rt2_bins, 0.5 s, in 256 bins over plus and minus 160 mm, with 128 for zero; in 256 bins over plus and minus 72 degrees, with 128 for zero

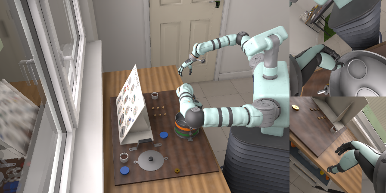R 535 -349 912, -1 0 -100, 87 48 -1, 50, tips 13 7 105, 20 69 105, 5 71 105. L 402 36 889, 7 12 -99, 69 71 13, 2, tips 14 -32 105, 18 -47 105, 3 -46 105. Base. Camera 280 1259 1954, 26 -75 -61, -95 -30 -4

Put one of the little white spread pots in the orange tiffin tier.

0 194 200 127 127 128 147 82 128 129 128 128 129 128 128 128 128 128 128 132 128 128 128 198 127 131 128 128 126 129 128 125 128 128 128 128
